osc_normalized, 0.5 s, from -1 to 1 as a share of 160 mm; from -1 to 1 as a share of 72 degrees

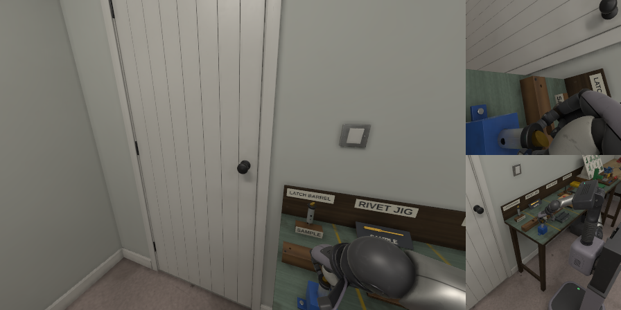R 459 -90 107, 11 -21 -97, 87 49 0, 17, tips 13 18 105, 13 58 106, 6 36 62, -8 34 55. Base. Camera 139 28 488, 91 31 -28, 32 -95 0

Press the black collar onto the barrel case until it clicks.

[0.000, 0.000, 0.000, 0.000, 0.000, 0.000, 1.00, 0.000, 0.034, -0.011, 0.005, -0.030, -0.017, 0.000, 0.000, -0.025, 0.000, 0.000, -0.021, 0.000, 0.000, 0.000]
